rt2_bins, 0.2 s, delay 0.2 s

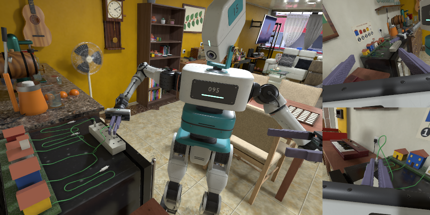R 329 -425 114, 95 30 -12, 30 -95 1, 11. L 422 213 291, 7 -100 -7, -99 -6 -15, 128. Base. Camera 962 -28 590, -88 -23 -42, -28 96 7

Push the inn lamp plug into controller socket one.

0 128 129 123 128 128 128 255 128 128 128 128 128 128 0 128 128 128
